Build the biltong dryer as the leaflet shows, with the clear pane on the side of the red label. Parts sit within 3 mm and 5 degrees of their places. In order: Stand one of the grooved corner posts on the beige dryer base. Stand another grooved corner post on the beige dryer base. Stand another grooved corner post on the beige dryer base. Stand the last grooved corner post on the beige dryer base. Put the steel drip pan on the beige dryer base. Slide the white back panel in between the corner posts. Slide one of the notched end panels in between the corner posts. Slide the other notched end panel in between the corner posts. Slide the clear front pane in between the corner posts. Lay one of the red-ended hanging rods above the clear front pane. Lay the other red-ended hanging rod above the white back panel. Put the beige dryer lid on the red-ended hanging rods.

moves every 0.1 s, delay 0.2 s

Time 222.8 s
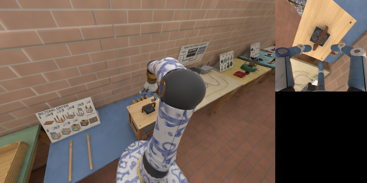C541 R518621369499600504454496588058t500463638i532519639m468518639e521535288

hold
hold
hold
hold
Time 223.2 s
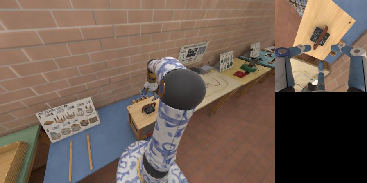C541 R518620369499600504454497588059t500462639i532519639m468518639e521535288

hold
hold
hold
hold
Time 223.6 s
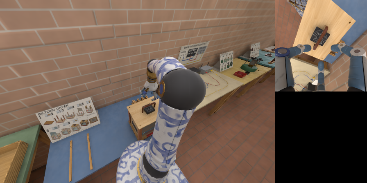C541 R518620369500600504454497588059t500462639i532519639m468518639e521535288

done
